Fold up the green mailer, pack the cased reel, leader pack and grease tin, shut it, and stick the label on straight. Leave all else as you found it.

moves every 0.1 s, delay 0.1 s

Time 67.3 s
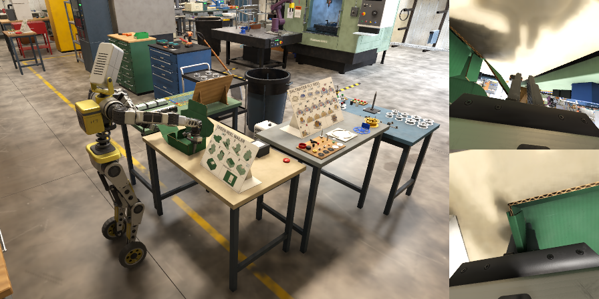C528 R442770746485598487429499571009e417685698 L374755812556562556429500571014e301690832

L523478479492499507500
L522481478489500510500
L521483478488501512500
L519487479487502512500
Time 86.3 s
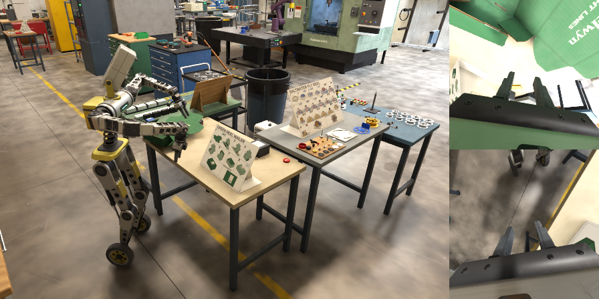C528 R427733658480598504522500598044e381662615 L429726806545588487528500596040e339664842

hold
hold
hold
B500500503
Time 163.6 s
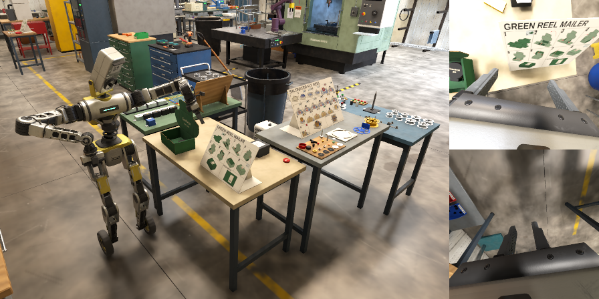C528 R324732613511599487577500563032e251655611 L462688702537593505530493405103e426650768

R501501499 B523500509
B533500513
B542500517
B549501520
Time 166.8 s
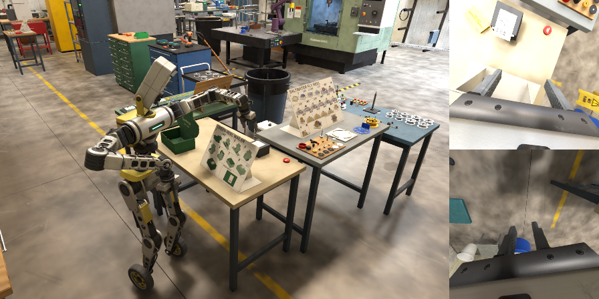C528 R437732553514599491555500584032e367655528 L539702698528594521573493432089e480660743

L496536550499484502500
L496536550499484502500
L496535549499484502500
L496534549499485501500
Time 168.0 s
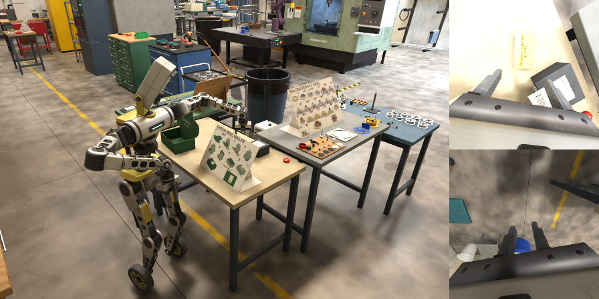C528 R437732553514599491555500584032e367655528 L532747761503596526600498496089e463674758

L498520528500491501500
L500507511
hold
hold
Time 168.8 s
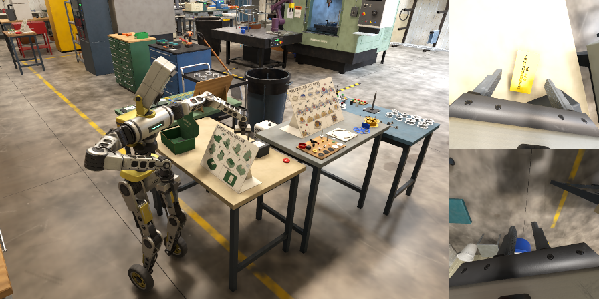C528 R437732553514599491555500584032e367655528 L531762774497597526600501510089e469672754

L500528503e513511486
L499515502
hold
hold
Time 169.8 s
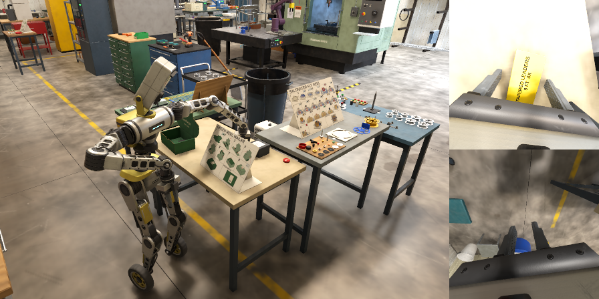C528 R437732553514599491555500584032e367655528 L531772775497597525599500511089e477676747

hold
hold
L500500500500500500465
hold
hold
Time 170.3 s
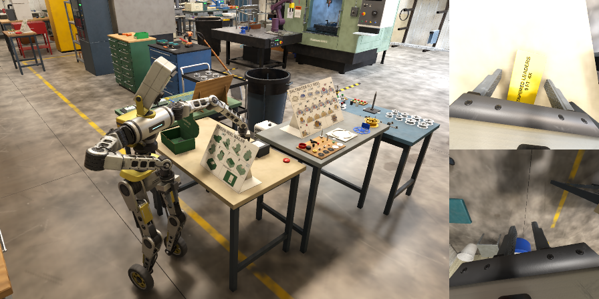C528 R437732553514599491555500584032e367655528 L531772775497597525599500511079e477675747

hold
hold
L500500500500500500496
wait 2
L500498500
L500479499
L501453498
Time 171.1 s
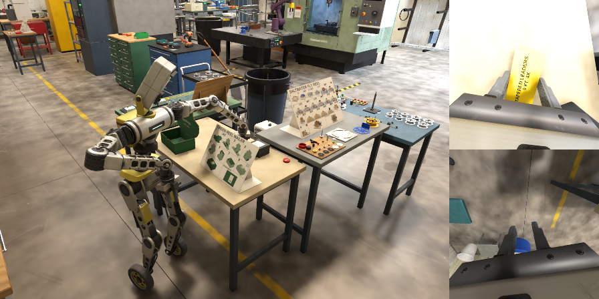C528 R437732553514599491555500584032e367655528 L531772775497597525599500511057e476675747

L503438502
L506435508
L509437513
L512438517501500500500
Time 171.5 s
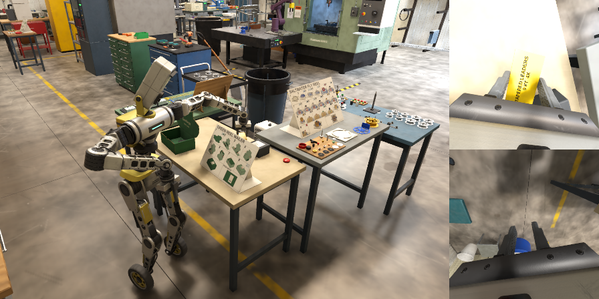C528 R437732553514599491555500584032e367655528 L532749776497597525599500511057e466672756

L513439519
L513439519
L513438519
L513440518
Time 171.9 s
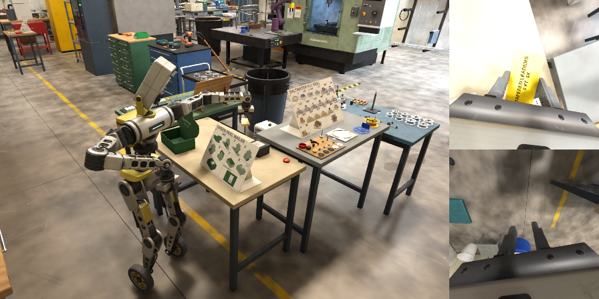C528 R437732553514599491555500584032e367655528 L537723784498597525599500511057e468670755

L509460512
L504484504
hold
hold
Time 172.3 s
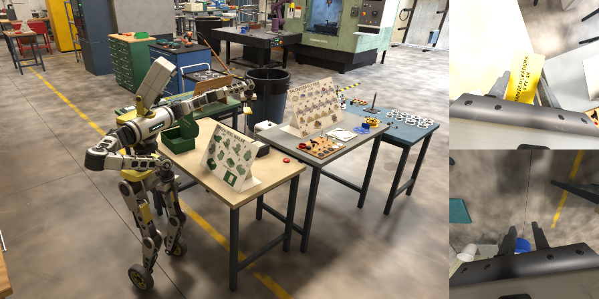C528 R437733553514599491555500584032e367655528 L541706789497597526599500511057e476665748

L500500500
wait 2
B496500508
B490500524
L498500502 B485499540
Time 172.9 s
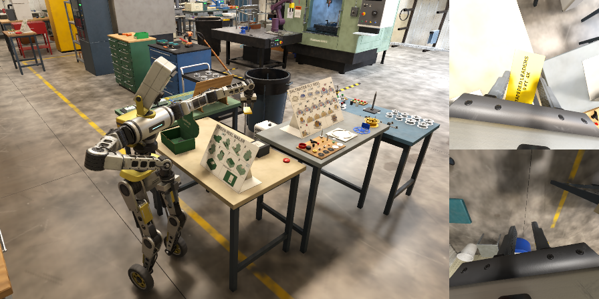C528 R437733553514599491554500584032e368655528 L540706790497597526599500511057e475665749

R500499502 B483499544
B487500535
B493500517
R500501498 L503500498 B492500508
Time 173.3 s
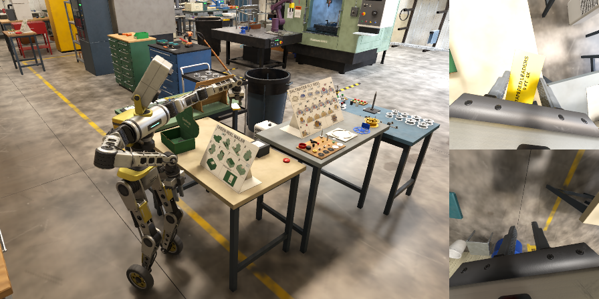C528 R443732564515599492544500590032e377655531 L517706811495597525597500522057e458665762

B483500511
B469499521
L496500503 B456499530
R499499502 B446498538
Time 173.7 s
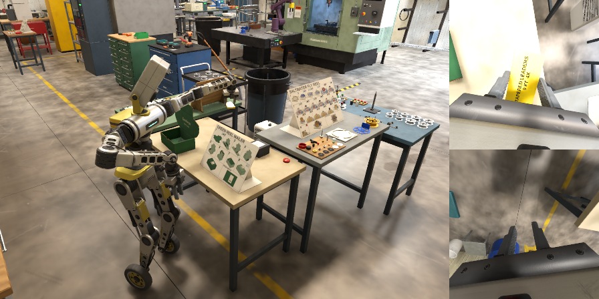C528 R441733569515599493541500591032e375655534 L506706818493596525597500526057e448665768

R500499501 L498499501 B440498543
B437497545
B436497545
B438498544
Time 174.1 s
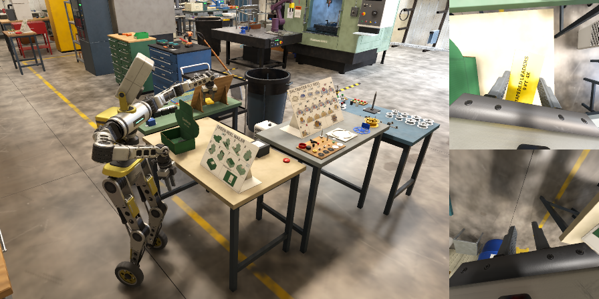C528 R428732587516599495529500596032e368655544 L462706843490597524593500538057e411665785

B444498540
B452498534
B462499527
B474500519
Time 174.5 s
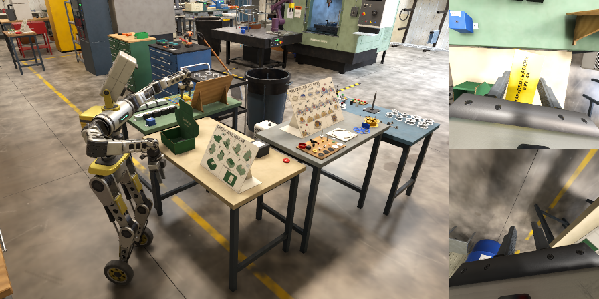C528 R413732603517598497518500598032e359655553 L416706861488597522587500549057e373665798

L502500499 B488500509
R501501499 L504501499
L504500498
hold
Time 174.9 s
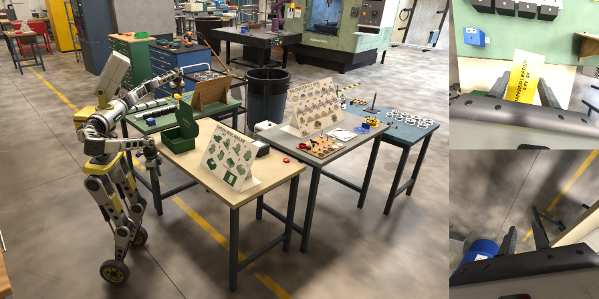C528 R409732607517598498514500599032e356655555 L403706865487597522586500552057e362665800

hold
hold
hold
L496502490500504500500
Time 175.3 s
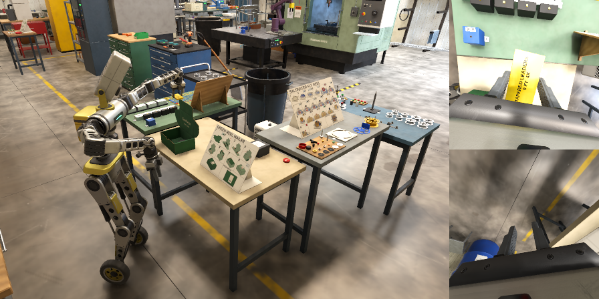C528 R409732607517599498514500599032e357655555 L404706864487597522586500552057e362665800

L491505480500507500500
L487506476500509500500
L488506475499509500500
L487508470499511500500
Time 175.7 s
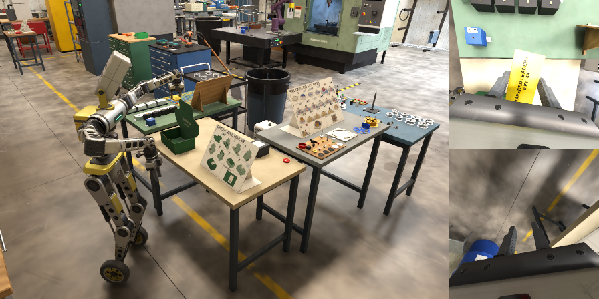C528 R409732607517599498514500599032e356655555 L401708858489596524590500544057e350670803

L483510460499514500500
L479511452499517500500
L476512447499520500500
L476515444499521501500e451506492
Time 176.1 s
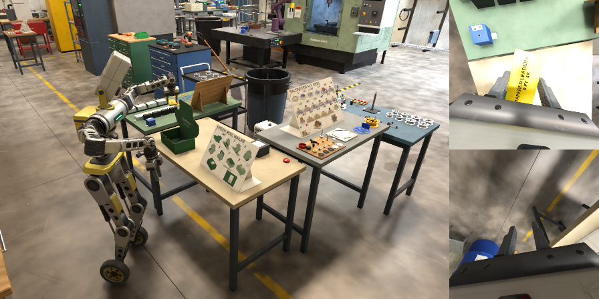C528 R409732607517599498514500599032e356655555 L394711842494596526597499525057e332676804

L479518443499521501500e458499491
L486521443499521501500e467501491
L501529446499520500500
L515536451499518500500
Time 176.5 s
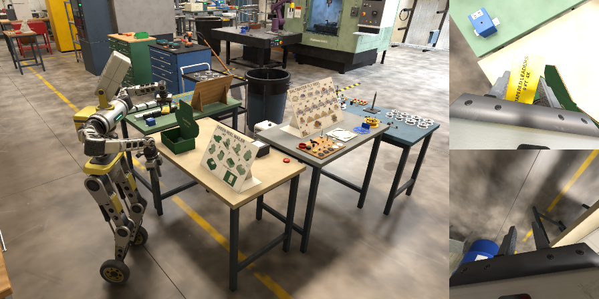C528 R409732607517599498514500599032e356655555 L386719818501596527600500495057e315677800

L526541458499516500500
L533541463499514500500e535498509
L535542465499513500500
L532537469500512500500
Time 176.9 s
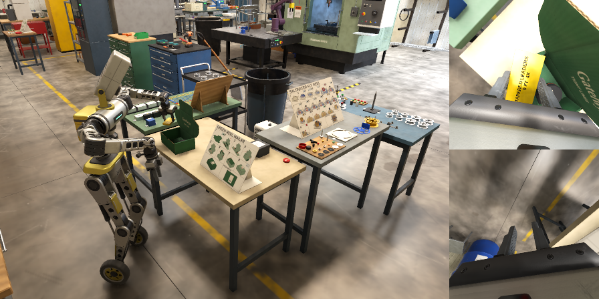C528 R409732607517599498514500599032e357655555 L396735800507597525596501471057e322676802

L519522481500508500500
L507507494
hold
hold
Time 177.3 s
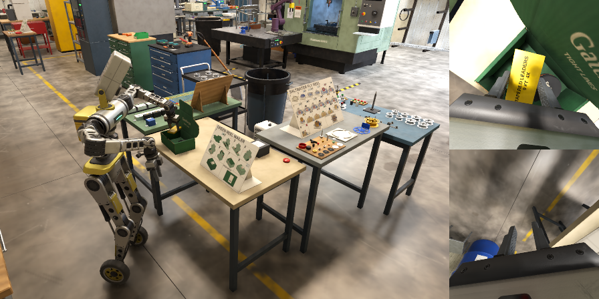C528 R409732607517599498514500599032e356655555 L405745791510597524592501460057e335674804

L500500500
hold
L500505500
L500524500
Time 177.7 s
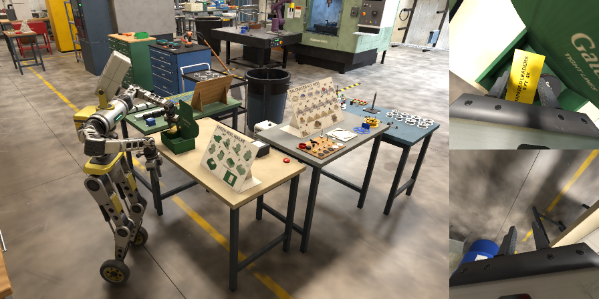C528 R409732607517599498514500599032e356655555 L405746792510597524592500460057e335674804

L501544501
L501553502
L500550501
L499535500
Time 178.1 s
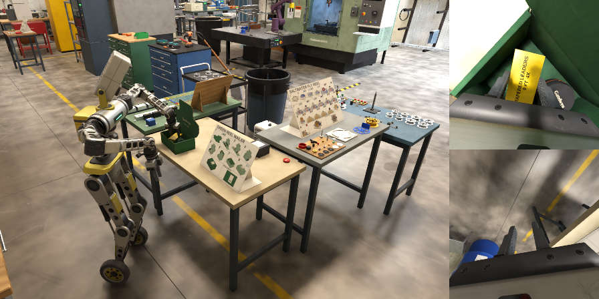C528 R409732607517599498514500599032e356655555 L405764792509597524592501460057e342673804

L499519499
L500507500
hold
hold
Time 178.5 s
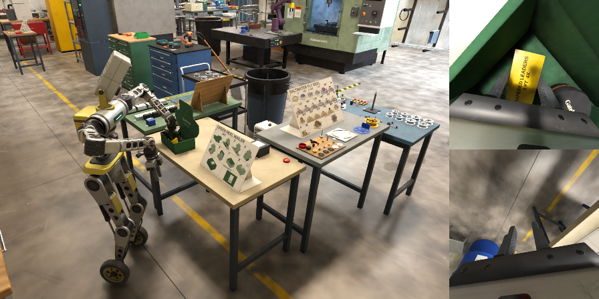C528 R409732607517599498514500599032e356655555 L405771792510597524592500460057e349673803

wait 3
L501499500
hold
L501500500
hold
hold
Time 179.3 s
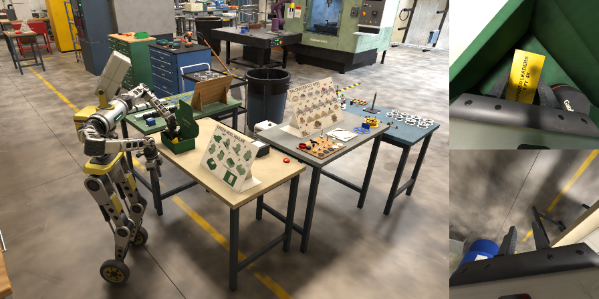C528 R409732607517599498514500599032e356655555 L406771792510597524592500460057e350673803

L500500500500500500512
hold
hold
hold
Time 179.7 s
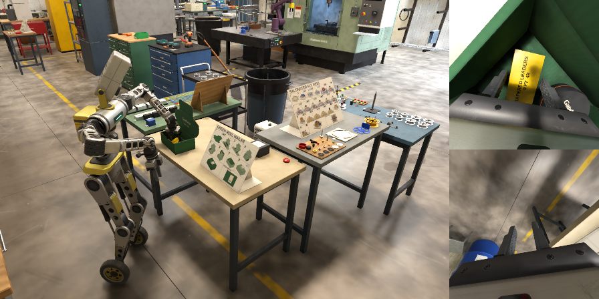C528 R409732607517599498514500599032e356655555 L406771792510597524592501460069e350673803

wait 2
L500494500
L500472500
L500449499
L500439498
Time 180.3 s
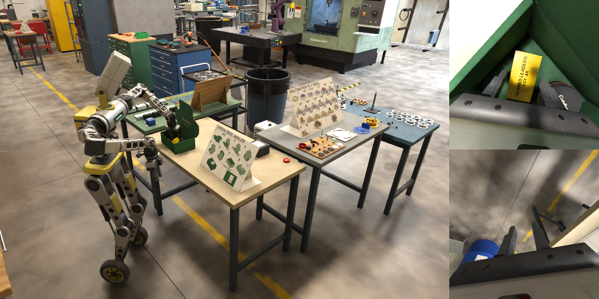C528 R409732607517599498514500599032e356655555 L406763792510597524592500460069e346673804

L500442491499499500500
L502459472495496502500
L505477452491492503500
L507490440489490504500
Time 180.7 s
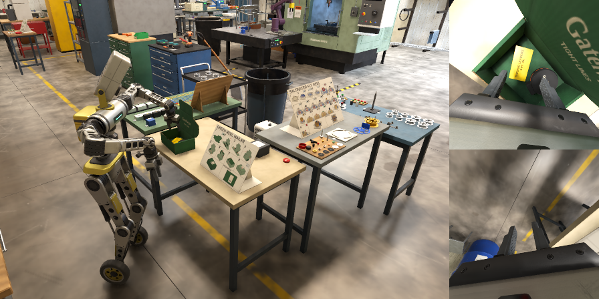C528 R409732607517599498514500599032e356655555 L406743784508598519593499464069e337672804

L507496436489489504500
L506499435489489504500
L506500441489490503500
L503500464493494502500
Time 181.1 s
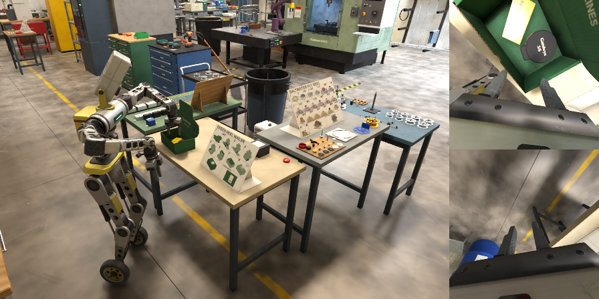C528 R409732607517599498514500599032e356655555 L410741757501600504598500479069e354671803

hold
hold
L500500501
hold
